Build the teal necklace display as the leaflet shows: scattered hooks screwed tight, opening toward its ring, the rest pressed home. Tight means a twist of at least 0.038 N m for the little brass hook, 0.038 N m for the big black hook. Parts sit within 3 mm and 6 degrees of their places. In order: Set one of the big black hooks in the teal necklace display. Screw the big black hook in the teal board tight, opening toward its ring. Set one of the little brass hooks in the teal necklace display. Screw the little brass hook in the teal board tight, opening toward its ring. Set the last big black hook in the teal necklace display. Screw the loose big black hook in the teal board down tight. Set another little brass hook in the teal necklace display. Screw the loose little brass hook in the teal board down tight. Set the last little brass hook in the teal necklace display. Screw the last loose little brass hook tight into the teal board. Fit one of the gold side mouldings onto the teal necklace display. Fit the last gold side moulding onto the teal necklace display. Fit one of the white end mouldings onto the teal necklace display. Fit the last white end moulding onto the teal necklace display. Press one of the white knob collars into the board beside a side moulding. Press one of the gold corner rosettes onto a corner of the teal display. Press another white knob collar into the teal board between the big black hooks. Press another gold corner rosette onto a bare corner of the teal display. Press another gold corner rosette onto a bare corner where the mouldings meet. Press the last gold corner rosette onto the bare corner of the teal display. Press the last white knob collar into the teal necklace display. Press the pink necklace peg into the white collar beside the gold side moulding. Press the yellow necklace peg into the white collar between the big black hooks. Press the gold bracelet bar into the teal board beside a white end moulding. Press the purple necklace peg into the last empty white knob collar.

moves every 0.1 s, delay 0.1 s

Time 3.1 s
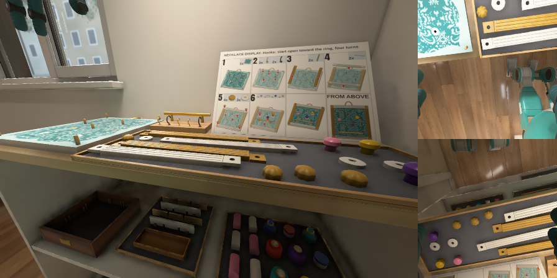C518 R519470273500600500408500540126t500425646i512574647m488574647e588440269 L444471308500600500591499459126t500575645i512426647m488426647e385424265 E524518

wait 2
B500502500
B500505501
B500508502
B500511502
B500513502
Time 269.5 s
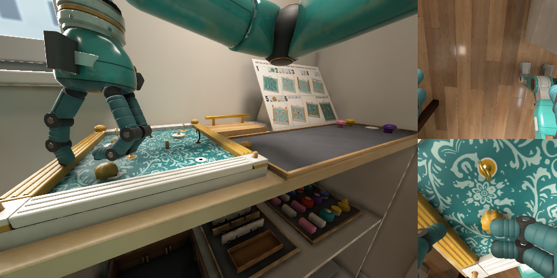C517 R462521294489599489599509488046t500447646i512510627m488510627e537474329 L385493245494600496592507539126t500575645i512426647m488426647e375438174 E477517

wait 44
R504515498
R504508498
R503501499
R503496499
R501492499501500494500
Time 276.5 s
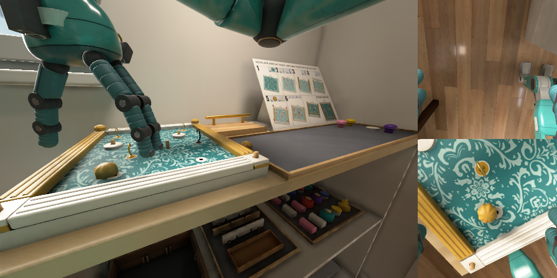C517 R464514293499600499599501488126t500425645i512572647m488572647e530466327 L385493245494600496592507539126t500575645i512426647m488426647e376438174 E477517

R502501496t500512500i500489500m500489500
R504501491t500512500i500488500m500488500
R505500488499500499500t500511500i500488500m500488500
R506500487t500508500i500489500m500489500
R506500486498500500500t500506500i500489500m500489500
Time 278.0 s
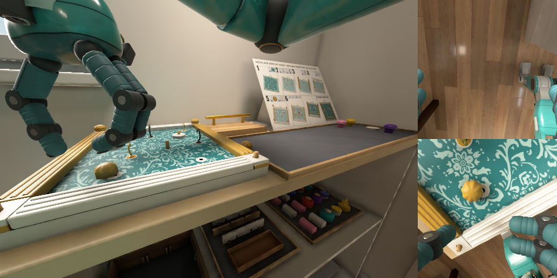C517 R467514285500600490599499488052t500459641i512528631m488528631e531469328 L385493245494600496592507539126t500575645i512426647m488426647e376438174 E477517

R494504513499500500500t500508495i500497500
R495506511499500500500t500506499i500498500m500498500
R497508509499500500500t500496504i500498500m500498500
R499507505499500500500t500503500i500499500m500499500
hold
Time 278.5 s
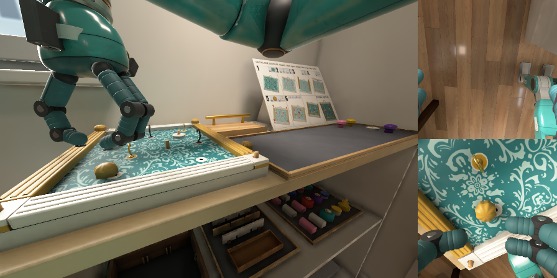C517 R464517292499599488599500488035t500473630i512524631m488524630e533471328 L385493245494600496592507539126t500575645i512426647m488426647e376438174 E477517

hold
hold
R499505500
R499511501
R500515500
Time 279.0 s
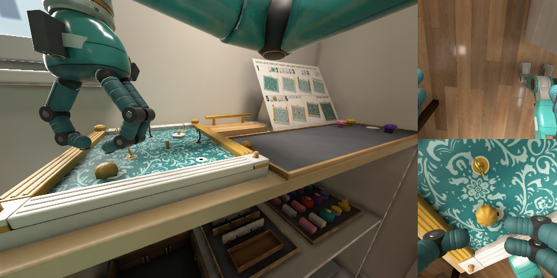C517 R464518293499599488599500488032t500475630i512524631m488523630e533472328 L385493245494600496592507539126t500575645i512426647m488426647e376438174 E477517

R500516500
R500514500500500501500
R500510500
R501505500
hold
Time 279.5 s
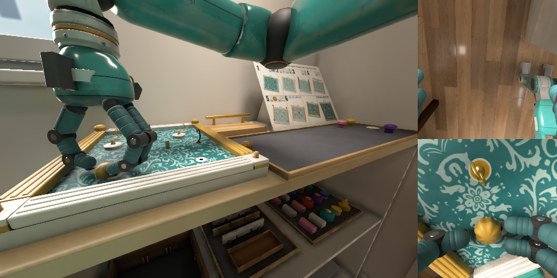C517 R464526293498599488599500488032t500475630i512524631m488523630e534476328 L385493245494600496592507539126t500575645i512426647m488426647e376438174 E477517

hold
Rt500503500i500496500m500496500
Rt500511500i500489500m500489500
Rt500502499i500498499m500498499
Rt500501500i500498500m500498500
Ri500499500m500499500
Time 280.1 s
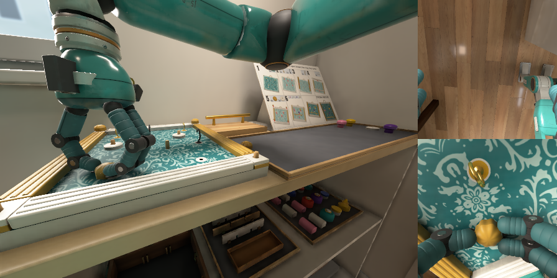C517 R464526293498599488599500488021t500480629i512518630m488518630e534476328 L385493245494600496592507539126t500575645i512426647m488426647e376438174 E477517

Rt500503498i500495499m500495499
Rt500508496i500491497m500491497
Rt500505500i500496500m500496500
Rt500502500i500499500m500499500
Rt500507497i500495498m500495498
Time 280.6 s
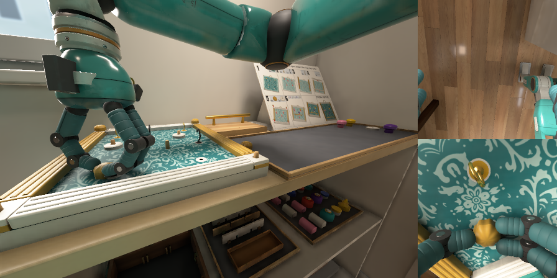C517 R464526293498599488599500488018t500481629i512516630m488516630e534476328 L385493245494600496592507539126t500575645i512426647m488426647e376438174 E477517

Rt500511494i500492495m500492495
Ri500491495m500491495
Rt500512494i500490495m500490495
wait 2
R500494500t500512493
R502486501
R514482502
R529483504e527488506
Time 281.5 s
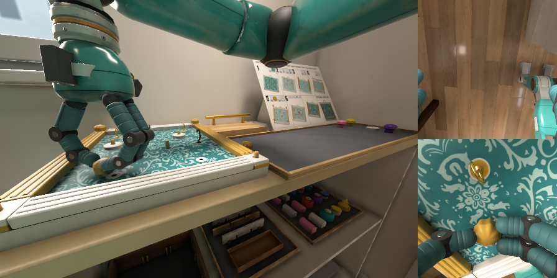C517 R464523293498599488599500488018t500481630i512516631m488516631e534474328 L385493245494600496592507539126t500575645i512426647m488426647e376438174 E477517

R541489506e540490507
R548495507499500500500
R550500507499500499500
R550500507
R550500507
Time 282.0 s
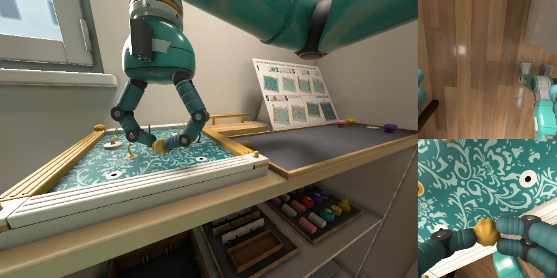C517 R483518296498599487599501488018t500481630i512516631m488516631e556471330 L385492245494600496592507539126t500575645i512426647m488426647e376438174 E477517

R550500507
R548500507
R543500506
R532500504
R521500503
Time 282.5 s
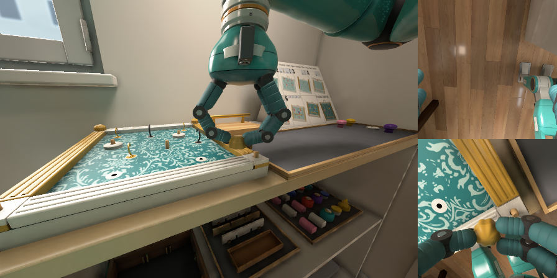C517 R512518300498599487599500488018t500481630i512516631m488516631e586467323 L385492245494600496592507539126t500575645i512426647m488426647e376438174 E477517

R510500502
hold
hold
R500504501500500499500
R500508501
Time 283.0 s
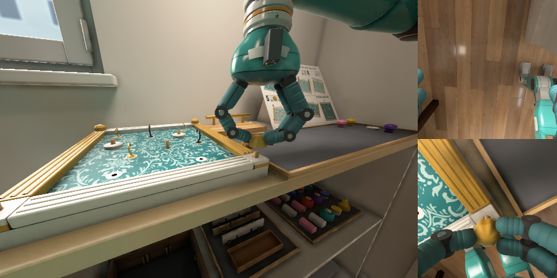C517 R518518300498599487599500488018t500481630i512516631m488516631e593465320 L385493245494600496592507539126t500575645i512426647m488426647e376438174 E477517

R500509501e500501500
R500509500
R500509500500501500500
R500510500
R500511500
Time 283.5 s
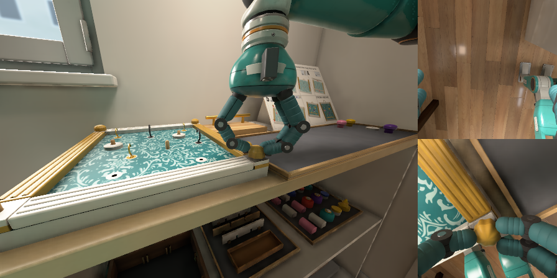C517 R518522300499599487599499488018t500481630i512516631m488516631e592467320 L385493245494600496592507539126t500575645i512426647m488426647e376438174 E477517

R501514500
R501513500
R501510500
R501505500
R500500500
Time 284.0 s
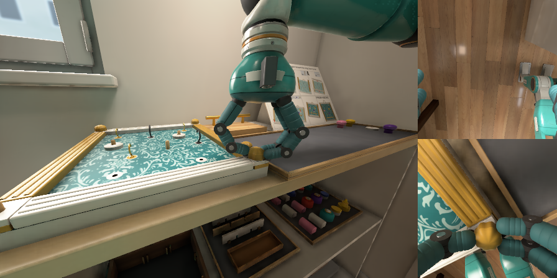C517 R518524301499599487599500487018t500481627i512516629m488517630e593468320 L385493245494600496592507539126t500575645i512426647m488426647e376438174 E477517

R500498500
R500497500
R500497500
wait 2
R500500500
hold
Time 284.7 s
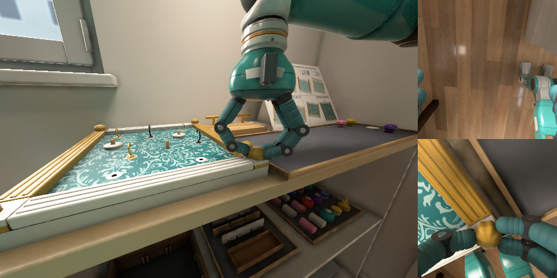C517 R518524301499599487599499487018t500482629i512516631m488517632e592468320 L385493245494600496592507539126t500575645i512426647m488426647e376438174 E477517

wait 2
Rt500507497i500493497m500493497
Rt500501500i500499500m500499500
Rt500499500i500501500m500501500
Rt500497500i500503500m500503500
Rt500496500i500504500m500504500
Rt500493500i500507500m500507500
Rt500495500m500506499
Rt500497500i500504499m500504499
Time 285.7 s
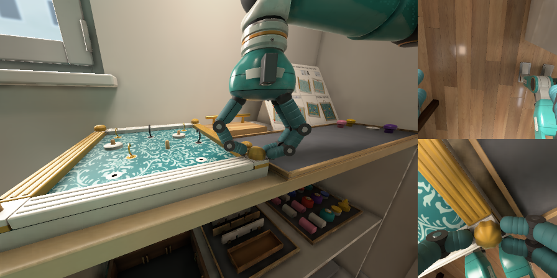C517 R518524301499599487599499487026t500478629i512520631m488521632e592468320 L385493245494600496592507539126t500575645i512426647m488426647e376438174 E477517

Rm500501499
hold
R500499500
R500497499
R500494500
R500488501
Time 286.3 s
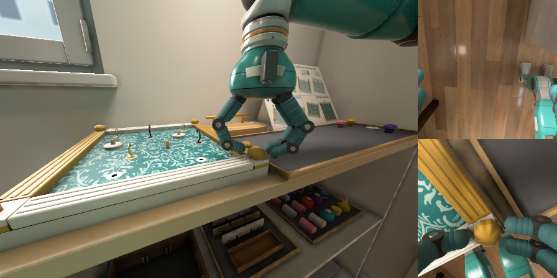C517 R518523300499599487599499487032t500475629i512524631m488524631e592468320 L385493245494600496592507539126t500575645i512426647m488426647e376438174 E477517

R501486505500504500500
R502490514502512500500
R503494522503519499500
R503497527504523499500
R503499529504524499500
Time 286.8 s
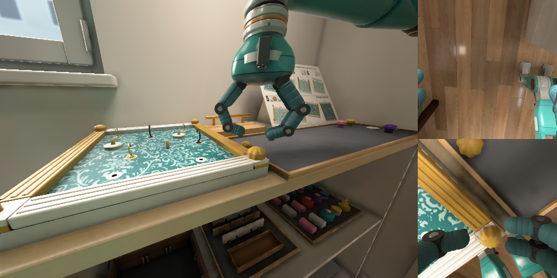C517 R519518308498599490594499467032t500475629i512524631m488524631e595464319 L385493245494600496592507539126t500575645i512426647m488426647e376438174 E477517

R504501530504525498500
R504502528504524498500
R503504525504523498500
R502506521503520498500
R502506515502514498500
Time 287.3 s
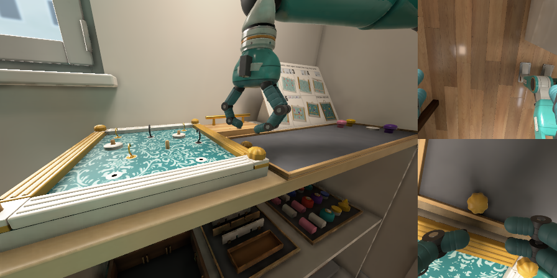C517 R521518322498600498573500432032t500475629i512524631m488524631e596463318 L385493245494600496592507539126t500575645i512426647m488426647e376438174 E477517

R501505509501508498500
R500503503501504499500
hold
hold
R501506501
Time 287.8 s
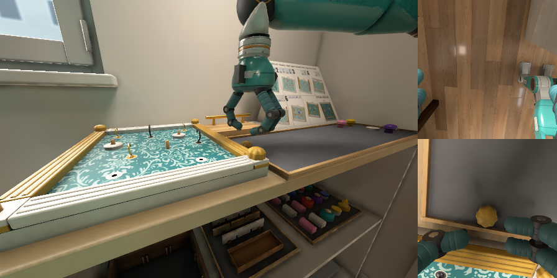C517 R521521326500600500562500421032t500475629i512524631m488524631e595465318 L385493245494600496592507539126t500575645i512426647m488426647e376438174 E477517

R502512501
R501516501e503501499
R500516500500500501500e502502499
R500514500
R500510500
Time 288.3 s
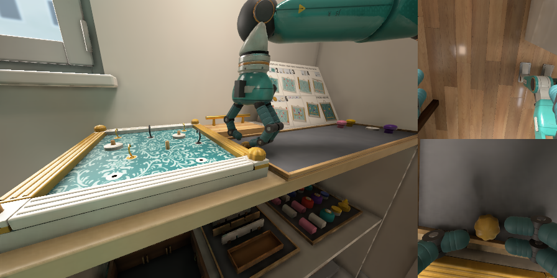C517 R521527327500600500562500421032t500475629i512524631m488524631e596466318 L385493245494600496592507539126t500575645i512426647m488426647e376438174 E477517

R500505500
hold
hold
Rt500505501i500496500m500495500
Rt500509501i500492500m500492500
Rt500504499i500498499m500497499
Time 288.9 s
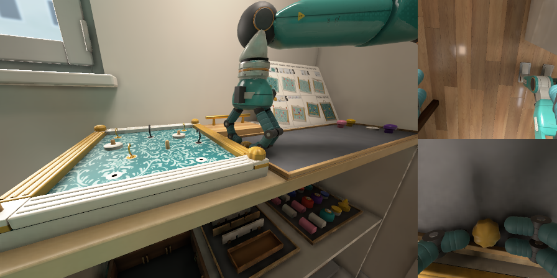C517 R522530326500600500562500421031t500475629i512523631m488524631e596467318 L385493245494600496592507539126t500575645i512426647m488426647e376438174 E477517

Rt500501500i500498500m500497500
Rt500501500i500495500m500495500
Ri500496500m500495500
Rt500503500i500495500m500495500
Rt500501499i500499499m500499499
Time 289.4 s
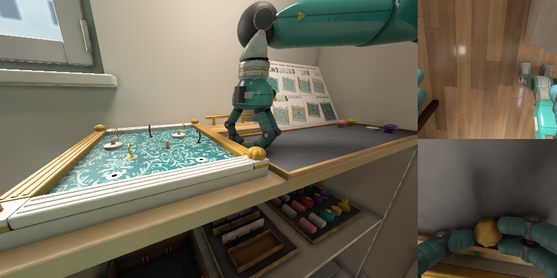C517 R522530326500600500562500421019t500481630i512517631m488516631e596467318 L385493245494600496592507539126t500575645i512426647m488426647e376438174 E477517

Rt500506496i500496497m500496497
Rt500510494i500492496m500492495
Rt500511494i500491496m500491495
Rt500511494i500490495m500490495
hold
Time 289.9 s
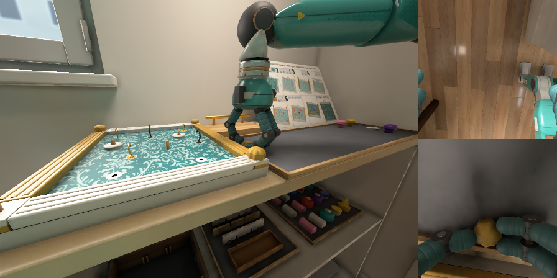C517 R522530326500600500562500421018t500482629i512516631m488516631e596467318 L385493245494600496592507539126t500575645i512426647m488426647e376438174 E477517

Ri500490495
hold
R500499500
R500492500
R498484499
R488477492500503500500
R476473483500507500500
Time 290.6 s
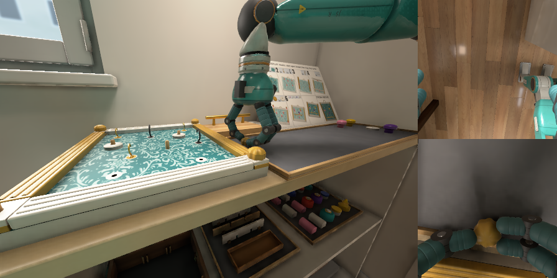C517 R521527326499600500562500421018t500481629i512516630m488516631e596466318 L385493245494600496592507539126t500575645i512426647m488426647e376438174 E477517

R466477475500509500500
R460485471500510499500
R458493469500510499500
R457498468500510500500e448502515
R457500469499510501500
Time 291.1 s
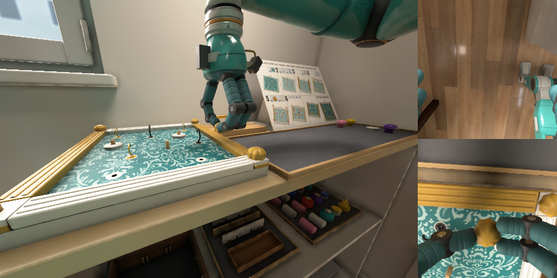C517 R503516313500600500548500412018t500481629i512516630m488516631e576467327 L385493245494600496592507539126t500575645i512426647m488426647e376438174 E477517

R457500469499509500500
R458500468500509500500
R457500468500510501500
R457500469500510501500
R457500469500509500500
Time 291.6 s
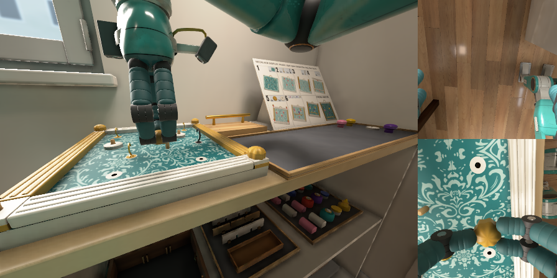C517 R479516296501600500531500405018t500481629i512516630m488516631e545467330 L385492245494600496592507539126t500575645i512426647m488426647e376438174 E477517

R459500469500509500500
R462500472500509501500
R471500479500507501500
R482500486499504501500
R491500493
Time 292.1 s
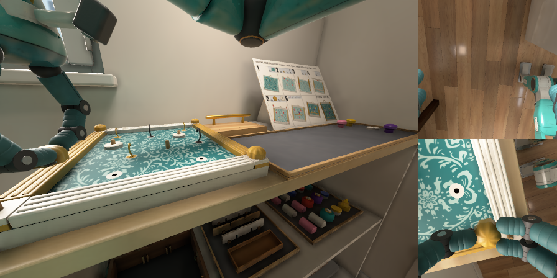C517 R458516281501600500515500401018t500481629i512516630m488516631e519467323 L385493245494600496592507539126t500575645i512426647m488426647e376438174 E477517

hold
hold
hold
R498502494
R497505487
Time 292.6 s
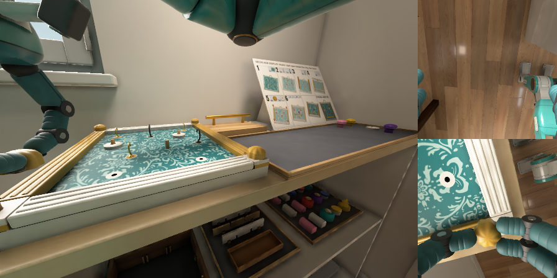C517 R456516279500600500514500401018t500481629i512516630m488516631e517467322 L385492245494600496592507539126t500575645i512426647m488426647e376438174 E477517

R497509486
R497511489
R498511494
R499509498
R500509500
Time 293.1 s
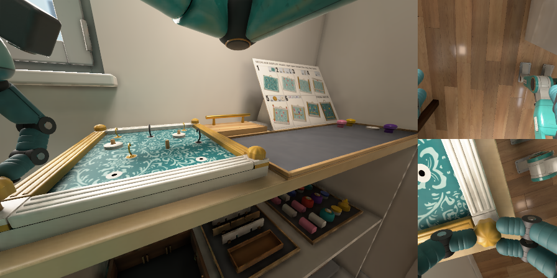C517 R455520274500600500514500401018t500481629i512516630m488516631e513469320 L385492245494600496592507539126t500575645i512426647m488426647e376438174 E477517

R500510500
R501511500
R501513500
hold
hold
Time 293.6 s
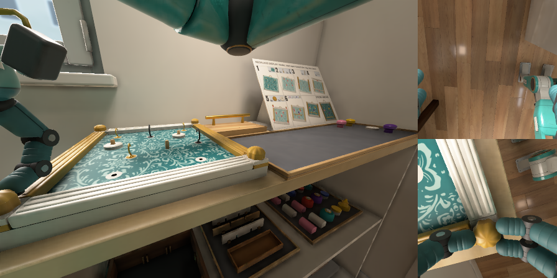C517 R454523274499600500514500401018t500481629i512516629m488515630e513472320 L385492245494600496592507539126t500575645i512426647m488426647e376438174 E477517

R501505500
R501501500
R501499500
R501497500
hold
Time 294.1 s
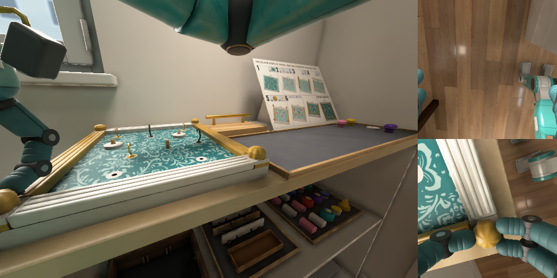C517 R454523274500600500514500401018t500481629i512516630m488516630e513471320 L385493245494600496592507539126t500575645i512426647m488426647e376438174 E477517

hold
R500498500
hold
R500500500
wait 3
Rt500510495i500491495m500491495
Rt500504498i500496498m500496498
Rt500499500i500501500m500501500
Rt500498500i500502500m500502500
Rt500496500i500504500m500504500
Rt500495500i500505500m500505500
Rt500494500i500506500m500507500
Rt500497501m500505500
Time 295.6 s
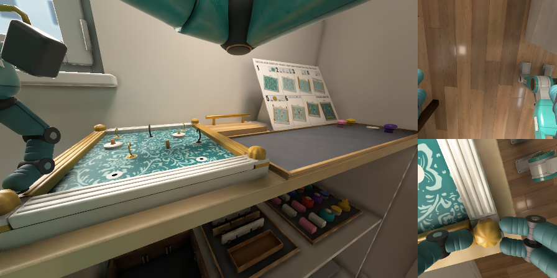C517 R455523274500600500514499401026t500477629i512520631m488520631e513471320 L385492245494600496592507539126t500575645i512426647m488426647e376438174 E477517

hold
hold
hold
R500498500
R500496500
R500493500
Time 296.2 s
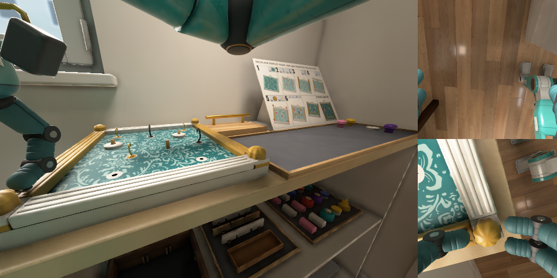C517 R455523274500600499514499401032t500475630i512524631m488524631e513471320 L385492245494600496592507539126t500575645i512426647m488426647e376438174 E477517

R500489500
R500482500
R500477500
R500479500
R500484500
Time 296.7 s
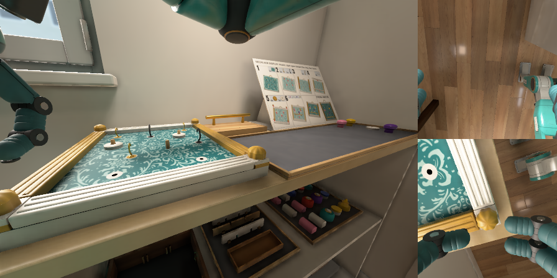C517 R455514274500600500514500401032t500475630i512524631m488524631e513467320 L385492245494600496592507539126t500575645i512426647m488426647e376438174 E477517

R499491500
hold
R500500500
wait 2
R500500500 B500497500
B499491501
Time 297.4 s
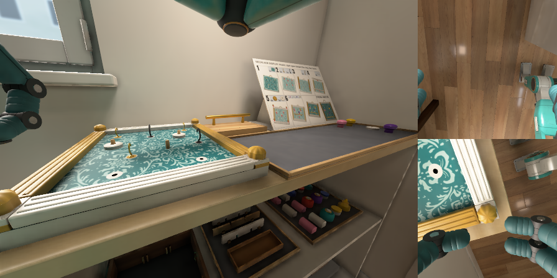C517 R454511274500600500514499401032t500475630i512524631m488524631e512464320 L385492245494600496592507539126t500575645i512426647m488426647e376438174 E477517

B498484501
B497478501
B497473502
B497469502
B497467502
